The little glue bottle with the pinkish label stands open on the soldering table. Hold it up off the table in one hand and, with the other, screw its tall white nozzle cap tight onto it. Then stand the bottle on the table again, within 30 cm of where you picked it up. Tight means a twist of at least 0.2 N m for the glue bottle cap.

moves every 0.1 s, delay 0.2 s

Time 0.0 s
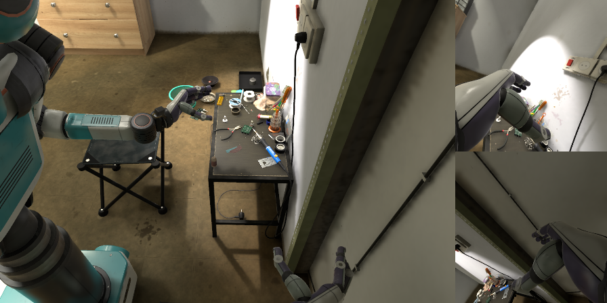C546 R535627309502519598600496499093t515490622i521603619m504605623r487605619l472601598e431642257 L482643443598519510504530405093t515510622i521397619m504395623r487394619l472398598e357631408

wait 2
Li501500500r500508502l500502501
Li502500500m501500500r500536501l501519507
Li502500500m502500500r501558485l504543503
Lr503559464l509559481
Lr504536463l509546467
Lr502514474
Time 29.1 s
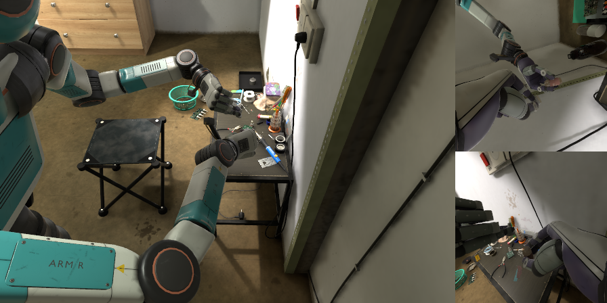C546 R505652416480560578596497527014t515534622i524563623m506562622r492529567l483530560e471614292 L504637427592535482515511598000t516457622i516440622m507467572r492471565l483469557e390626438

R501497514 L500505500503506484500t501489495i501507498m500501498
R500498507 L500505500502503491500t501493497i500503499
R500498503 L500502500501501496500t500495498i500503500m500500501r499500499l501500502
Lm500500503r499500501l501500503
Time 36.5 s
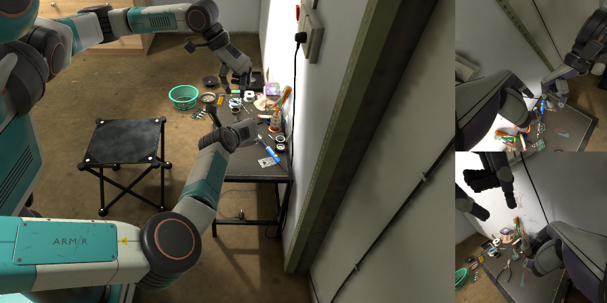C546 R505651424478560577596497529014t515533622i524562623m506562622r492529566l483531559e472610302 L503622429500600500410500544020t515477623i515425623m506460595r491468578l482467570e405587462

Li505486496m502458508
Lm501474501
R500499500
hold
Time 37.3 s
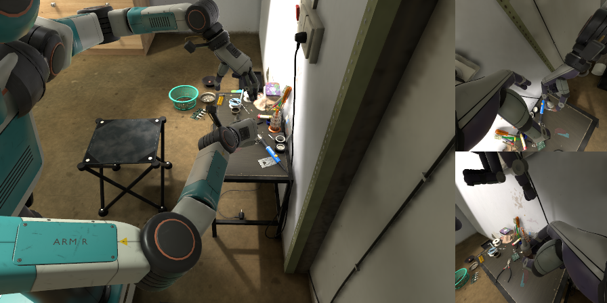C546 R505650423479560577596497528014t515533622i524562623m506562622r492529566l483531559e471612300 L503622428500600500409499541093t515508622i524398620m506398623r491468578l482467570e405587462

R494494470499509501500e496512472 L506497479500476500500t500490500i500510502m500510500
R495496477499506501500 L504496483500482500500t500489500i500510501m500511500
R497497484499504500500 L501497488500486500500t500490500i500511501m500511500
R497498486499504500500 L501498490500488499500t500493500i500511500m500511500e516438502
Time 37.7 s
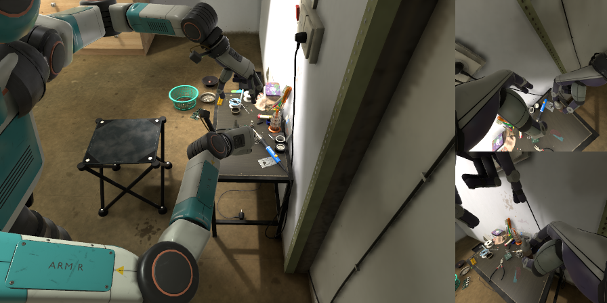C546 R503649411488562578599498517014t515533622i524562623m506562622r492529566l483531559e470616288 L506621421500600501401500512068t515495622i524411623m506413623r491468578l482467570e410577464

R497497485499504501500 L502498488499488499500t500494500i500510500m500511500e521431496
R495496481499505501500 L501498482499484500500t500494500i500507500m500506500
R494496474498508501500 L501498474499478501500t500493500i500506500m500504500
R494495467498510501500e494508476 L500496468500474500500t500492500
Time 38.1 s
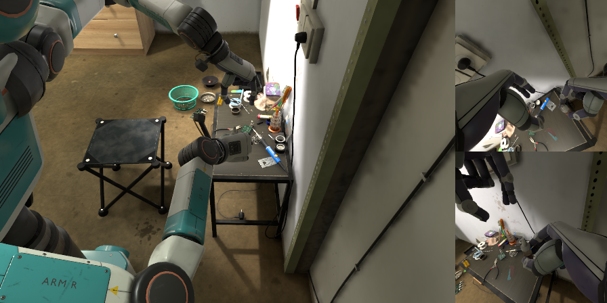C546 R502647405492563577599499510014t515533622i524562623m506562622r492529566l483531559e469618283 L506620415500600500400500492044t515485622i524424623m506427623r491468578l482467570e420550462

R493493465498510501500e494505475 L499496465500473499500t500501499i500504499m500503499r500501499
R493494464498510501500e493505475 L497498465499473499500t500495498i500505499m500504498r500501496l501501498
R493494464498510501500e492505477 L496498465499474500500t500498500i500499500m500499500r500501500l500500501
R493495466498510501500e492504479 L495499465500475500500t500497500i500499500m501500500r500501500l500500501e547488459
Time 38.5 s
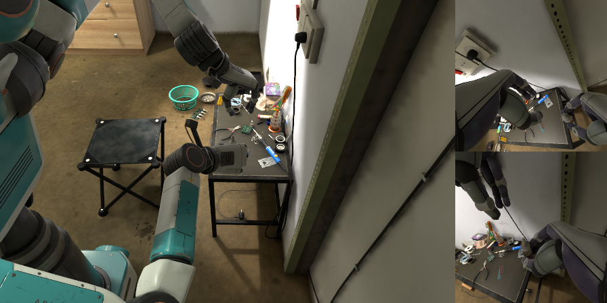C546 R500645390502565576600501496014t515533622i524562623m506562622r492529566l483531559e466621272 L506619402500600501411500455034t515480622i523430623m506430623r491469578l482467570e444532448

R493494468498509501500e493503481 L493500466500476500500t500494499i500502500m500502500r500500498l501500499e543496461
R495495474498507500500e494502485 L491503467500477500500t500499500i500499500m500499500r500499500l500500501e539507465
R496497482498505500500e496501490 L490506467500478500500e536518469
R498499491499503500500 L489512470499481500500r500500501e532521470
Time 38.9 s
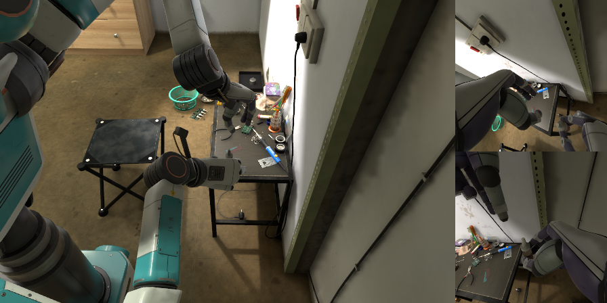C546 R497643375513567573598502481014t515533622i524562623m506562622r492529566l483531559e463623263 L504620386500600500433500425027t515474621i524432623m506432622r491469577l482468569e463530431

R499499497 L489518475499483500500e527520472
L490523483500487500500e522524480
L494527491500493500500e515532492
L497524496500497500500e509528500
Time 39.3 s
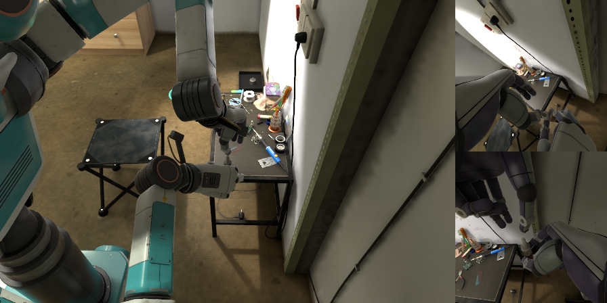C546 R497643372515568572597501478014t515533622i524562623m506562622r492529566l483531559e462623262 L499626374500600500457500410031t515475622i524429623m506429622r491469578l481468570e476540420

L498517499e505519499
L499510500e502510501
hold
hold
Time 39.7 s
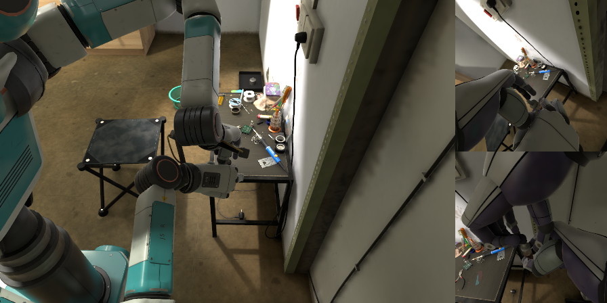C546 R497643372515568572598502478014t515533622i524562623m506562622r492529566l483531559e462623262 L498635372500600501461500408031t515476622i524429623m506429622r491469578l481468570e478550419

hold
hold
hold
L498499500t500498500m500501500
L498500500500500501500t500495500i500503500m500504500
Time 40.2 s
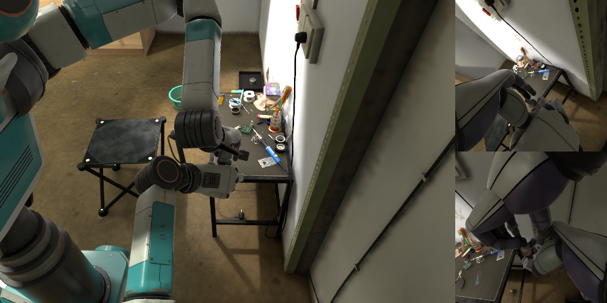C546 R497642372515568572598501478014t515533622i524562623m506562622r492529566l483531559e462623262 L498636373500600500461500408031t515476622i524429623m506429622r491469578l481468570e478550419

hold
Lt500496500i500504500m500504500
L499499500t500496500i500504500m500504500
Li500504500m500504500
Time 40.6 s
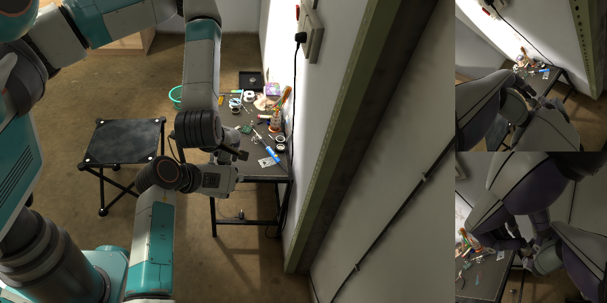C546 R497643372515568572598501478014t515533622i524562623m506562622r492529566l483531559e462623262 L498636373499600500461500408024t515471622i524432623m506433622r491469578l481468570e478550419

Lt500497500i500504500m500504500
Lt500496500i500504500m500504500
Li500504499m500504500
Lt500501500i500504499m500499500
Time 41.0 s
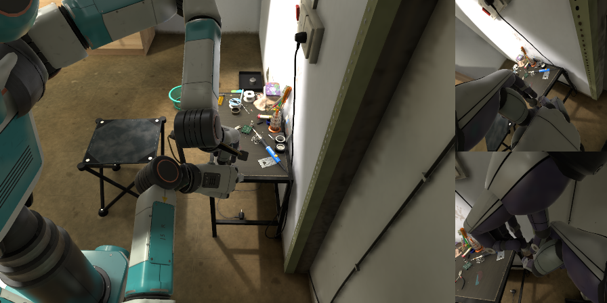C546 R497643372515568572598501478014t515533622i524562623m506562622r492529566l483531559e462623262 L497636373499600500461500408015t515467622i524437623m506438623r491469578l481468570e478550419

Lt500499499i500499500m500501499
Lt501492497i500501500m500504498r500500498l501500499
Rt500505499i500498500r500500499 Lt501490497i499502500r500501496l502501496
Rt500502500i500499500m500499500l501500500 Lt501490497i499504499m500505498r500501496
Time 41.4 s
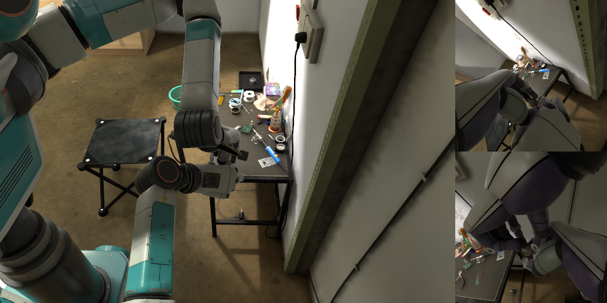C546 R497642372515568572598501478014t515533622i524562623m506562622r492529566l483531559e462623262 L497636373499600500461500408014t515467622i524438623m506438623r491469578l482468570e478549419

Rt500499500i500500499m500501500r499500500l499500500 Li499505499m500506498r500501496l502500496
Ri500500499r499500500l500500501 Lt500491497r500501496l502500496
Rt500499500i500501500m500501500r500500499l501500500 Li499505499r500501496l501500496
Rt500499500i500501500m500501500r501500500l501500500 Lt500490497r500501496l501501496
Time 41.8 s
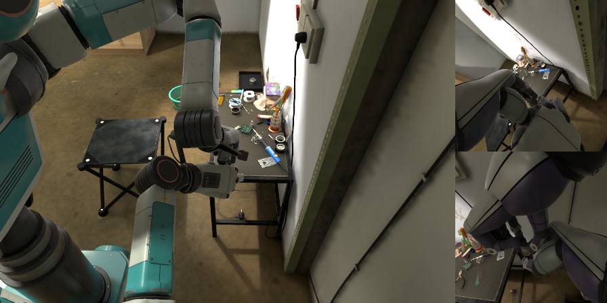C546 R497642372515568572598501478016t515532622i524563622m506563622r492529566l482531559e462623262 L497636373499600500461500408012t516466621i524439623m507438623r492470574l483469565e478550419

Rt500497500i500503500m500503500 Lr500501496l500501496
Rt500492500i500507500m500507500r500500503l500500503 Lr500501496
Rt500491499i500509500m500508500r499501505l500500506 Lt501489496r500501496l500500498
Rm500506500r499501506l500501508 Lr500500496l501499498
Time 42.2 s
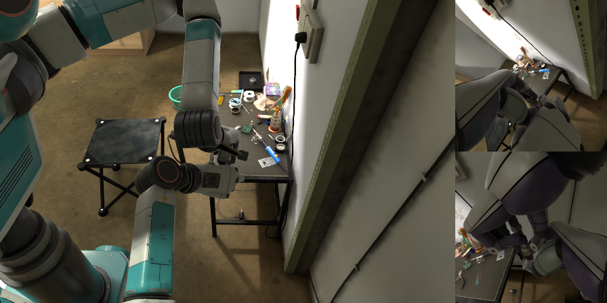C546 R497642372515568572598501478024t515528622i524567622m506567622r493529567l482531559e462623262 L497636373499600500461500408012t515466622i523439623m507438623r492471569l483470559e478550419

Rt500497500i500502500r499502505l500501506
Rr500501503l500502504 Lm499506498r500500497l500499499
Rr500501503l500501502
Rl500501502 Lr500500497
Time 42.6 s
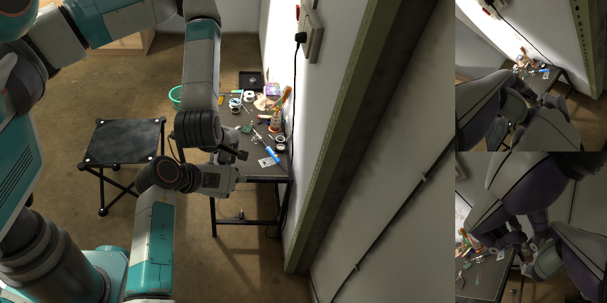C546 R497642372515568572598501478036t515522622i524573623m506573623r492531574l482532567e462623262 L497636373499600500461500408012t515466622i523439623m506438623r492471566l484469557e478550419

R500500500501500500500r499500502
R500501499506499500500l500500502
R500502498513498499500r500500502
R501503498522496498500
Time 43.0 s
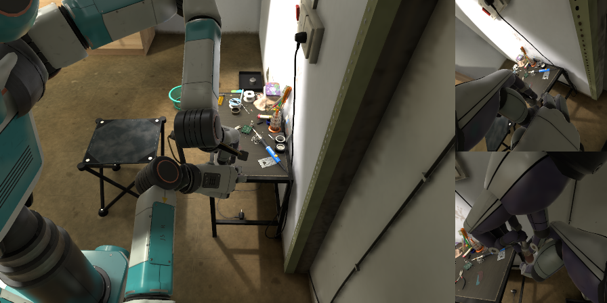C546 R497643372515565574598502479036t515522622i524573623m506573623r491531577l481532569e461624260 L497636373499600500461500408012t515466622i523439623m506439623r492471564l483469556e478549419

R501505498530494498500l501500501e465520475
R501506498534494498500l501500501e455526482
R500506498535494498500e443535498
R499506499533493497500
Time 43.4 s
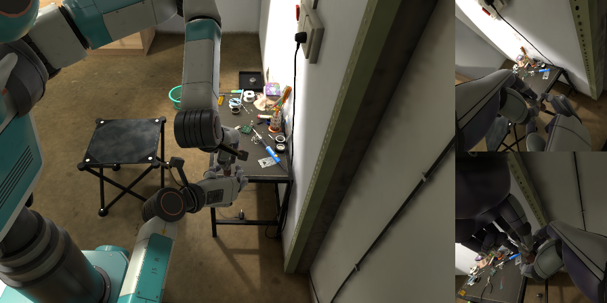C546 R498643372510530595599507488036t515522622i524573623m506573623r492532578l482532570e446632251 L497636373499600500461500408012t515466622i523439623m506439623r492471564l483469556e478550419

R500508500531494497500
R500510500530494499500e424535567
R499511499531494499500e450519567 L500500500499500500500
R501508500532495498500e482507557 L500500500
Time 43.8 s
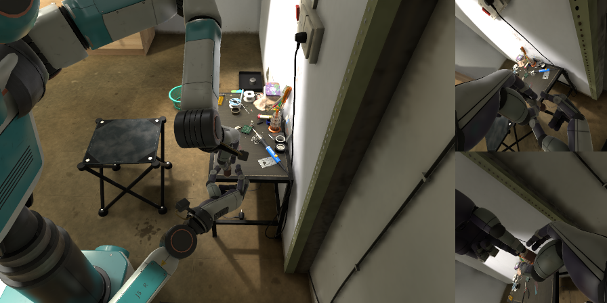C546 R497644372500488599600507500036t515522622i524573623m506573623r492532578l482532570e424646261 L497636373499600500461500408012t515466622i523439623m506439623r492471564l483469556e478550419

R501506501532496498500e504500547
R500503501526497498500e514497532 Lt500490497
R500501501517498499500
R500500501509498499500e512497507
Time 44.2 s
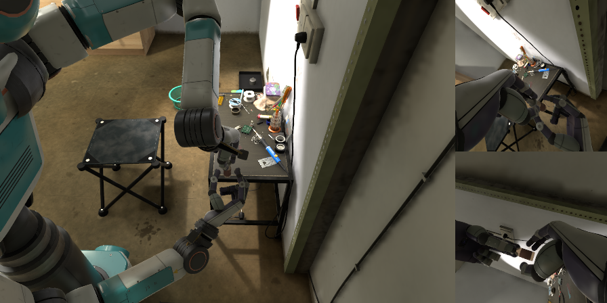C546 R497646372492442581599501511036t515522622i524573623m506573623r492532578l482532570e414650288 L497636373499600499461499408012t515466622i523439623m506439623r492471564l483469556e478550420

hold
hold
R500500500
Rt500501500i500502500
